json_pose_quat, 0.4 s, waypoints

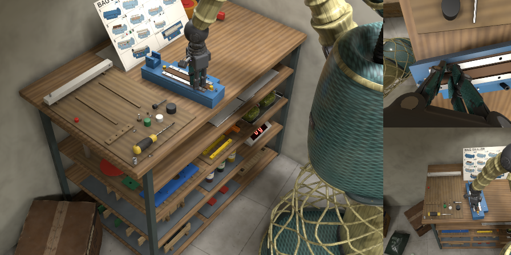R 553 -334 81, -4 -2 -100, 44 -90 1, 17. Base. Camera 601 1130 1276, -1 -71 -70, -100 1 0
{"arm": {"position": [0.553, -0.334, 0.081], "rotation": [0.008, 0.973, 0.228, -0.020], "gripper": 0.017}, "base": [0.000, 0.000, 0.000]}

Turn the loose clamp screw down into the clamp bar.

{"arm": {"position": [0.553, -0.333, 0.079], "rotation": [0.006, 0.972, 0.232, -0.022], "gripper": 0.023}}
